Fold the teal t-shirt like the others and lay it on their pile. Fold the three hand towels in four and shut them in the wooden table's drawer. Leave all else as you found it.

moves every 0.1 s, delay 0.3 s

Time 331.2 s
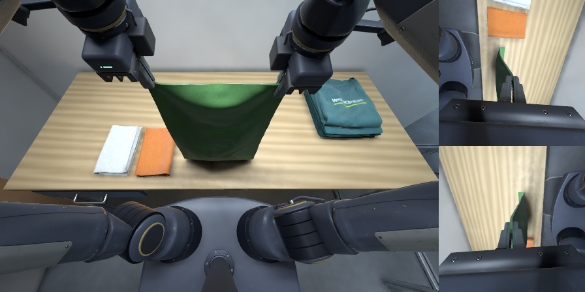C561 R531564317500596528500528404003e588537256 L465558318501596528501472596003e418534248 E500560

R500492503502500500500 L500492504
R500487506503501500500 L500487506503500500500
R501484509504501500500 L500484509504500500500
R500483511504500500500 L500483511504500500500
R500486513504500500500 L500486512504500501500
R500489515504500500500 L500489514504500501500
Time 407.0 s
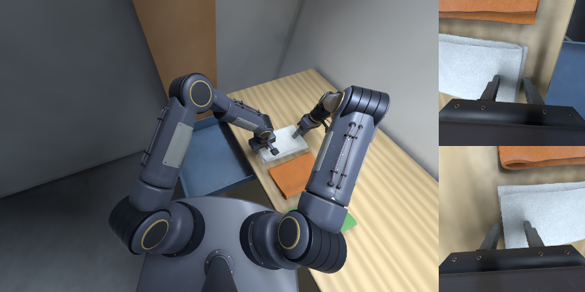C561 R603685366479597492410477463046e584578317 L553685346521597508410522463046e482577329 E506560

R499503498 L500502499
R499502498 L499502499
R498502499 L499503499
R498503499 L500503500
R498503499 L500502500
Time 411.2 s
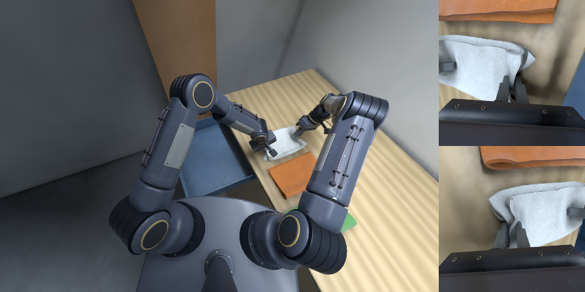C561 R597686364464592486415461465014e588583318 L558686349536592514414539466010e483576328 E506560

R492484498500503500500 L493484503501504500500
R491485498500504500500 L492485503500504499500
R491486498500504500500 L490487503500504499500
R493489498500503500500 L492490502500503500500
R495491498500502500500 L495492502500503500500
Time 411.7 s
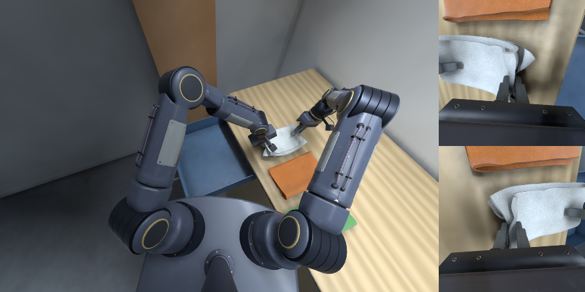C561 R594677364463592487413461469014e587576315 L556677350536592514413539469010e477572328 E506560

hold
L498498500
R499499499
hold
hold
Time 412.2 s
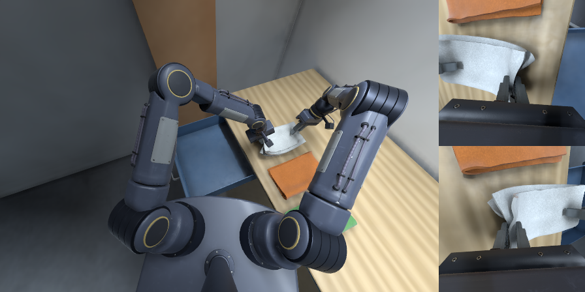C561 R591673363462592488412460473014e585572313 L553673352537592511412539473009e471571330 E506560

hold
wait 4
R493499498500503500500 L494499501500503500500
R487499496500506500500 L487498504501506500500
R479498494500510499500 L478498508500510499500
R473497492500513499500 L473498510500513499500e463515514
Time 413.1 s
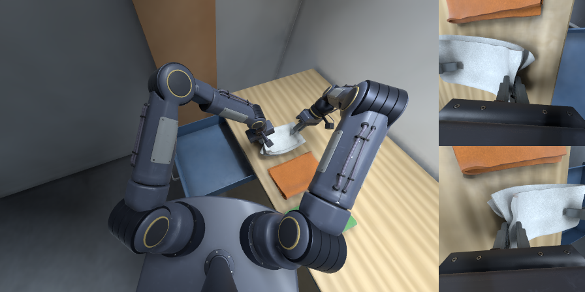C561 R591673363462592488412460473014e585572313 L553673352537592511412539473009e471571330 E506560

R469497492501514500500 L470498511500514499500e461518513
R470498492501514500500 L470498510500514500500e464516509
R470498491500514500500 L470498510500515500500e466517507
R470497491500514500500 L470498511501515500500e468516505
R470498492500515500500 L469499511501514500500e470516504
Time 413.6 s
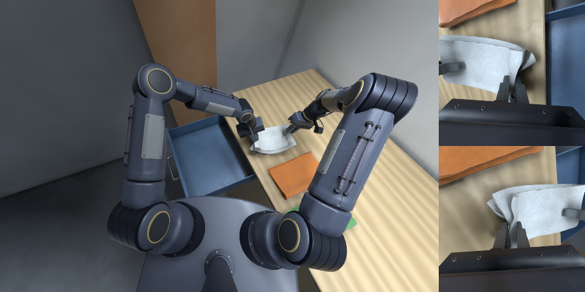C561 R580672361461592496408461490014e581564310 L543672356539592504409539490009e456576335 E506560

R471498492500514500500 L470499511500514500500
R471498492500514500500 L471499511500515500500
R470498492500514500500 L473499510500515500500
R471499492500514500500 L475499509500514500500
R471500492501514500500 L477499509500515500500
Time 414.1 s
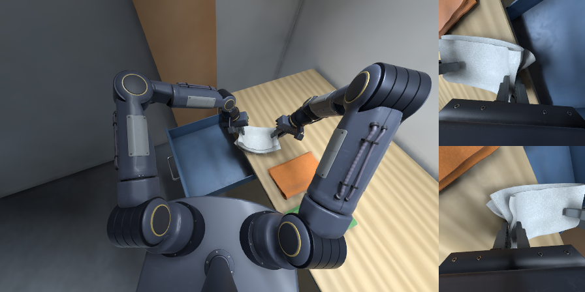C561 R565672357462592506409461515014e575556306 L527671363539592494409539514009e439584337 E506560

R471500493501514500500 L481500508501515500500
R472500493500514500500e483494498 L484501507501514500500
R473501492500514501500e482495499 L484502508500514500500
R473501493500514500495e484496499 L484501508500514500500
R472501493500514500495e484497499 L484501507501515501500
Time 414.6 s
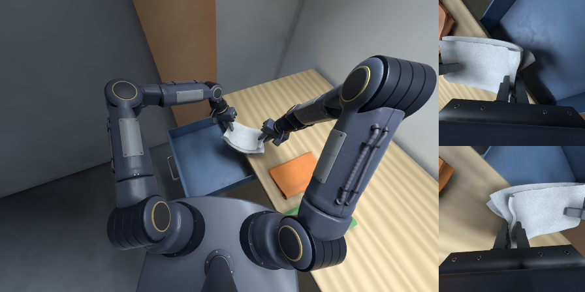C561 R549672353465592517416461538013e568550302 L514671368536592484416540538009e431590338 E506560

R472501493500514500495 L484501507501515501500
R472501492500514500500 L485501507500514500500
R473501493500514500500 L485501508500514500500
R472501493500514500500 L484501508501515500500
R472501492500514500500 L484501508501515500500
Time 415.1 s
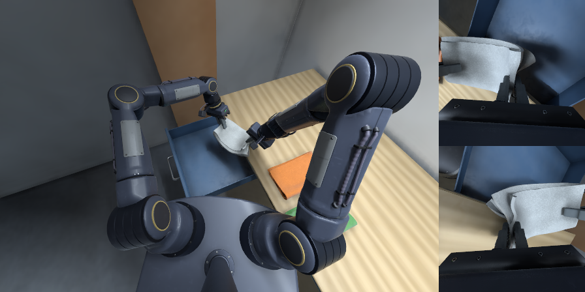C561 R534673350471592525429461559009e558548302 L505672373530592475429539559009e431595339 E506560

R474503493501514501500 L485502507500514500500
R475506493501514501500 L487505507500514501500
R479511494500513500500 L490511505500512501500e507515503
R480516494500511500500 L491516504501511500500
R483521495500509500500 L493522503501510500500
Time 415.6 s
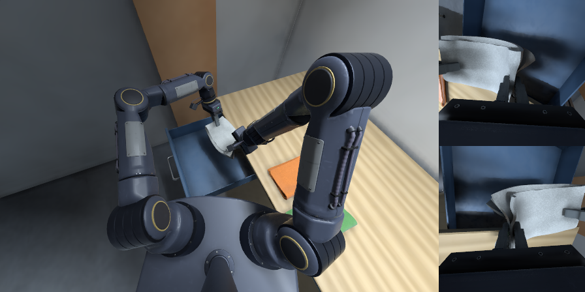C561 R520673347477592531445461574009e549548302 L498673378524592469445539574009e433599340 E506560

R487526496500508501500 L496527502500508500500
R491529497500506501500 L498530500500506500500
R494530497500504500500 L498531500501504500500
R496531497500502500500 L499531499
R498532499 L500532499
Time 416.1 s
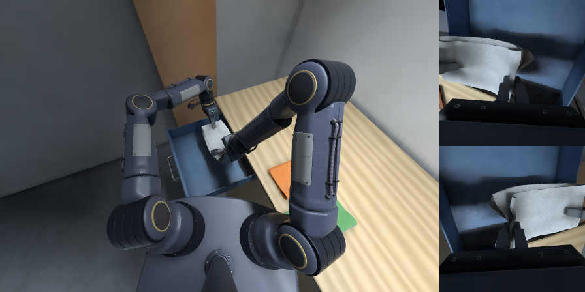C561 R509684345485592536462461584009e547558312 L493684380516592464462539584009e437607342 E506560

R500533499 L500532500
R501532499 L501531500
R500524499 L500524499
R501517499 L500517499
R501509499 L500508499
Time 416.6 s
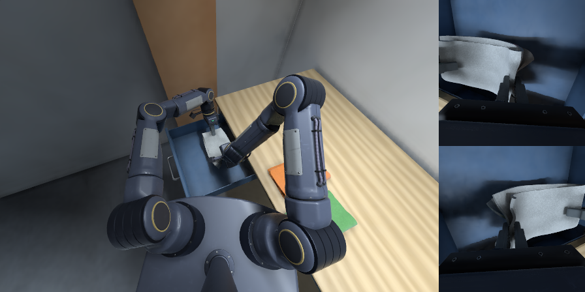C561 R507702344486592536465461585009e548576324 L492701381515592464465539585009e441618342 E506560

L500502499500501500500
hold
hold
L501498499
hold
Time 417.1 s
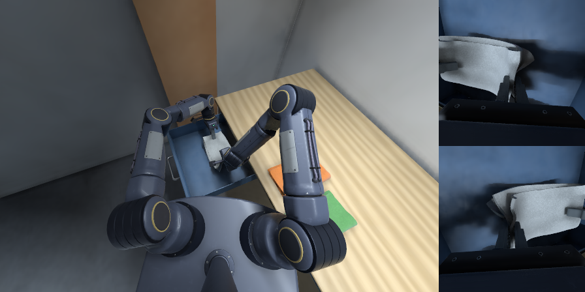C561 R507710344486592536465461585009e549585327 L492709381515592464465539585009e443623342 E506560

L501498499
R501499498 L502498498
Le499505499
R501500499 L501499499
hold
hold
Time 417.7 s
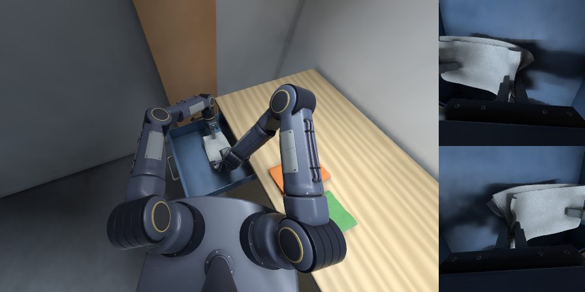C561 R507710344486592536465461585009e549585327 L493709380515592464465539585009e444623342 E506560

hold
R500499499
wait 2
R501501500 L500501500
R502504500 L501504501
R504508501 L503508502
R505510502500501501500 L504510503
R505511502 L504512503
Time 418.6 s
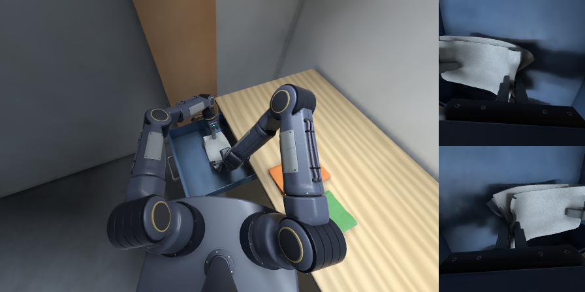C561 R507710344486592536465461585009e550585328 L493709381515592464465539585009e444624342 E506560

R505511501 L504512504
R506511501 L504512504
R506511501 L505511504
R507511502 L506511505
R507510501 L506510504
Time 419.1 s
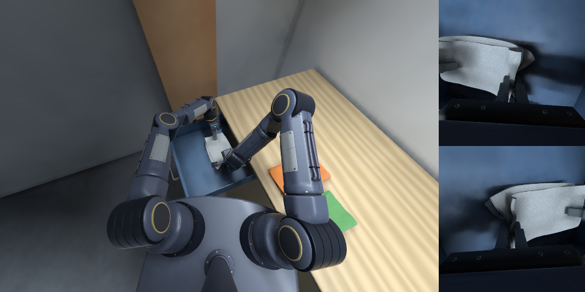C561 R510715345485592536466461586009e552591329 L494715383515592464465539585009e450630341 E506560

R506508500 L505508503
R504505501 L502505502
hold
L500500498
hold
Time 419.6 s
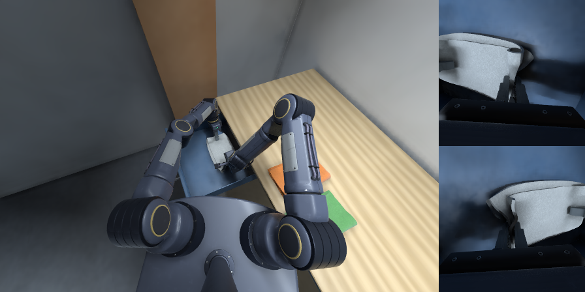C561 R513721346485592536466461586009e556597331 L497721386515592464465539585009e463637339 E506560

R500500499
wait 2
L499499498
R499500499 L499500497
hold
L499499498
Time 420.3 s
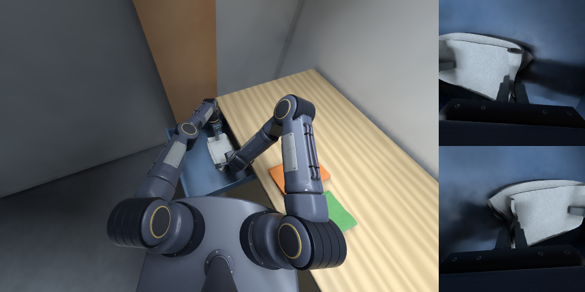C561 R513722346485592536466461586009e556598331 L497722386515592464465539585009e466639337 E506560

hold
hold
R501497498500500500527 L499495499500500500527
R501494498 L499491499
R500495498 L499493499
hold
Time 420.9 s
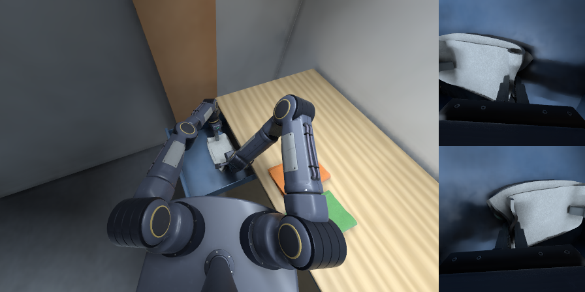C561 R513722346485592536466461586009e556598331 L497722386515592464465539585009e465639338 E506560

hold
hold
hold
hold
R501494498500499499500 L499493499502500500500
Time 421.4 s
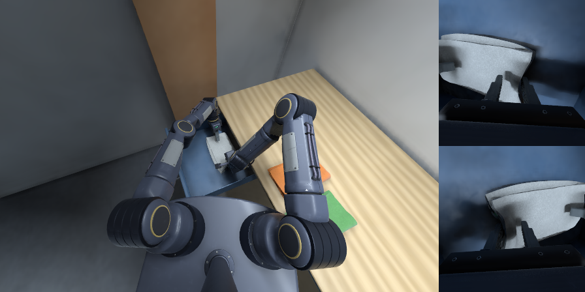C561 R513721346485592536466461586036e556596330 L497720386515592464465539585036e463637339 E506560

R501487495499499499510 L498486501503500500510
R500478492497500499500 L495478502503500501500
R501472490496500498500 L496472501504500502500
R500469490496499498500 L495468498504500502500
R499468491496498498500 L494468496504499501500
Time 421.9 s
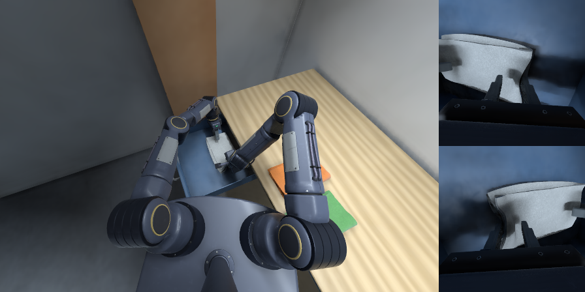C561 R514717344486593535465462586036e555593330 L496717387514593466465537586036e458633340 E506560

R499468492496498498500 L494467496504498501500
R499469492496499498500 L494468495503498502500e479475499
R501469492496498498500e469461471 L495468493503498502500
R503469492497497498500e463463466 L496468492503497501500
R506469494498495499500e459466462 L496468492502495501500
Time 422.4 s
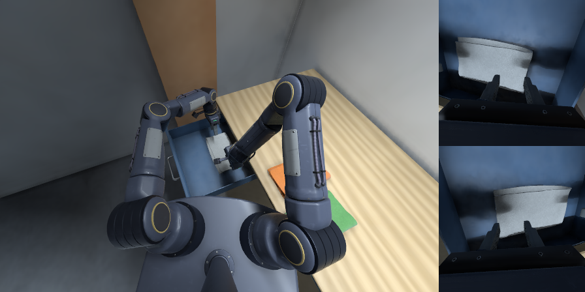C561 R513700340488595528462470587046e547572322 L493700386512596474463529588046e444617343 E506560

R509471494498493499500e461473460 L497471491501493501500
R511470495499492499500e469477462 L497469491501492500500
R512469495499492499500e479480466 L498469490501492500500
R512471495499492499500e488483471 L498470489501492501500
R513472495499492499500e493485474 L498471490501492501500
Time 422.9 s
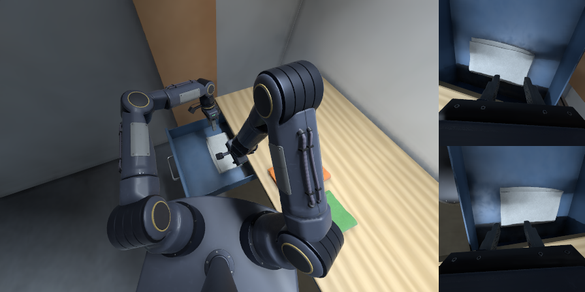C561 R516685337489597522455475586046e529553303 L491685383511597478455524586046e435602341 E506560

R510477495499493499500e497489480 L498476492500494500500
R507484497499495499500 L499483494500496500500
R504493498 L500492496
L500497498500499500500
hold
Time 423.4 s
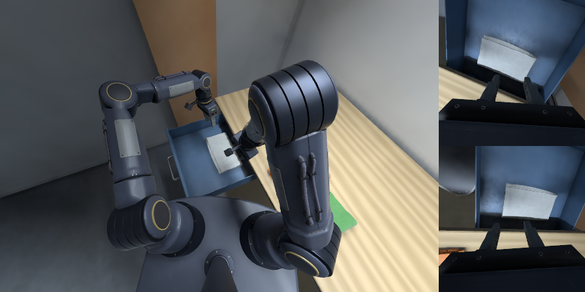C561 R521670335487597519442477578046e523544288 L490670378514597482443522579046e428590337 E506560

hold
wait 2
L501499500
hold
hold
L501500499
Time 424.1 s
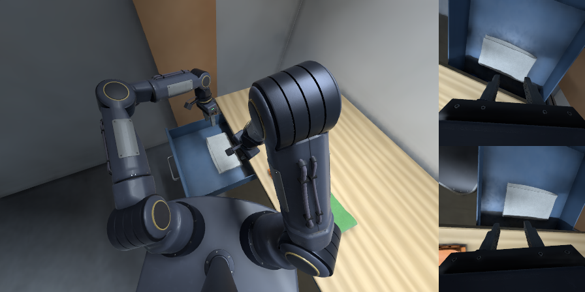C561 R522669335487597518441478578046e523543286 L490669377514597482442522578046e427589336 E506560

hold
hold
R509499499500497500503 L506498494500497500503
R519498499500493500500 L512498488500493500500
R532498498500489500500 L521498481500489500500
R540499497500486500500 L527499475500486500500e505492499
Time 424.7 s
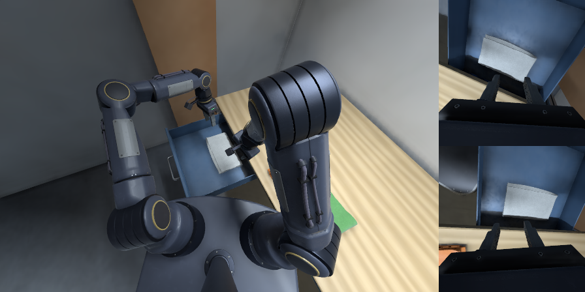C561 R522669335487597518441478578046e523543286 L490669378514597482442523578046e427589336 E506560

R545499497500484501500 L529499472500484501500e507491499
R546498498500484500500 L529498472500483500500
R546498498500484500500 L529498472500483500500
R545499497500484500500 L529498472500484500500
R544499497500484500500e528504505 L529498473500484500500
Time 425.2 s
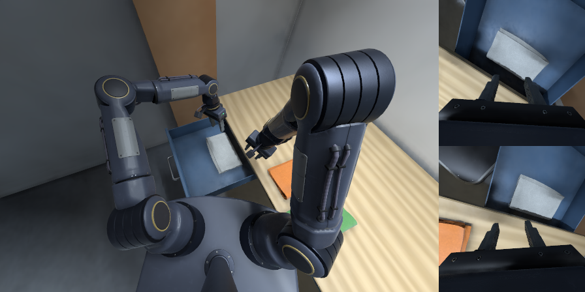C561 R536668334484597515428478566049e541541291 L499668369517597485429522567049e429584335 E506560

R545499498500484499500 L529498472500484500500
R543499497500484500500 L528499472500484499500
R542499497500484500500 L528499472500484499500
R540500496500485500500 L529500472499484500500e526490498
R536501496500486499500 L530501472499485500500e530492498
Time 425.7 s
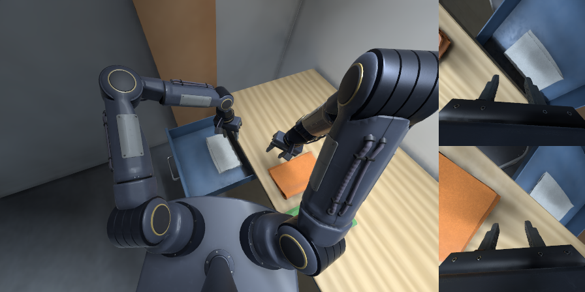C561 R561668333479597510412477541049e559542293 L514668355520598491412522542049e438576334 E506560

R533502495500487499500 L531503471500486500500e534491496
R531503494500487500500 L532502470501487500500
R531503494500487500500 L533503468500487500500
R530503494500487499500 L533503470500487499500
R530504494500487499500 L533504469500486499500
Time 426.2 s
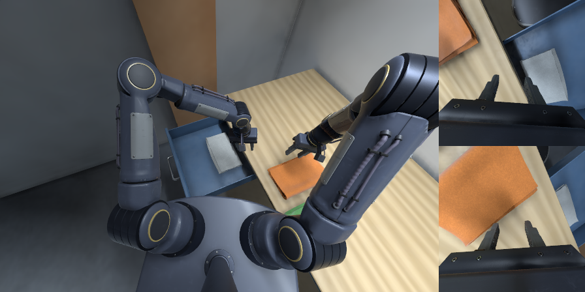C561 R584668331477597503403477512049e571545295 L532669338522598497403522512049e453570332 E506560

R529504494500487500500 L531503470500487500500e540496485
R530504494500487500500 L532503470500487500500e540498484
R529503494500487500500 L532504470500487500500e540499481
R529503494500487500500 L532503469500487499500e540499478
R529503494500487499500 L530503470500487499500e537501477
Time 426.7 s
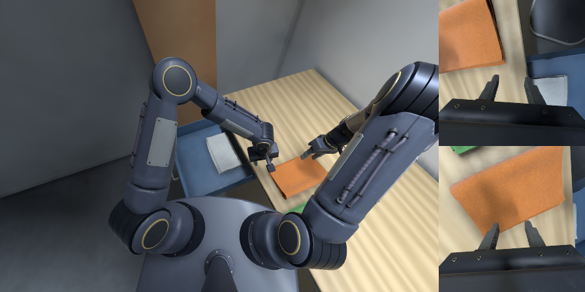C561 R599670328477597498403477491049e581550297 L548671323522598502403522491049e475565324 E506560

R523502495501490499500 L524502476500489500500
R515501496500493500500 L517502483500493500500
R507500498500496500500 L508500492
L501499497500499499500
hold
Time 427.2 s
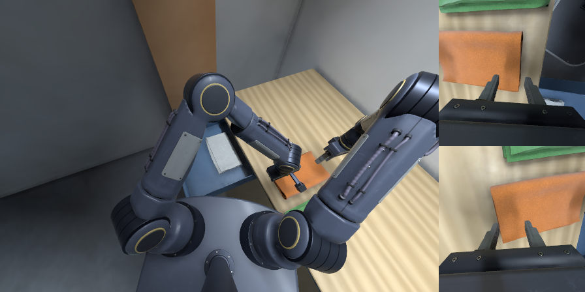C561 R615673325479597493409477466049e588555298 L565673307520598508408522466049e495565313 E506560

L499499499
hold
hold
hold
R498498500 L498499500
hold
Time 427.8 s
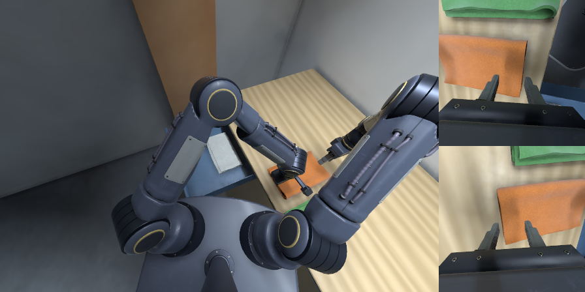C561 R617673325479597492410477463049e589556298 L568673305521597508410522464049e497565311 E506560

hold
L499500499
hold
R499501499 L499501499
R498504499 L499504500
R498509499 L500509500
R498514499e501510510 L500514500
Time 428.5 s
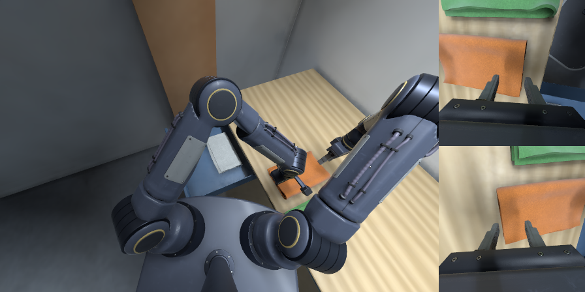C561 R617673325479597492410477463049e589556298 L568673305521597508410522464049e497565311 E506560

R498517499500501499500 L500517500
R498518500 L499517501501500500500
R498515500 L499515501
R498511499 L500511499
R498506499 L499506499
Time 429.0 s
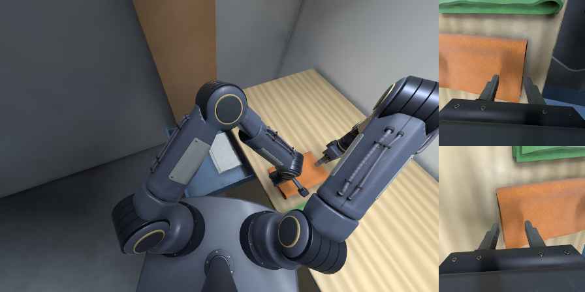C561 R617680325479597492409478464049e590560301 L568680305521597508410522464049e500568312 E506560

L499502500
hold
hold
L499499499
R499500499 L499500499
R499501499 L499501499
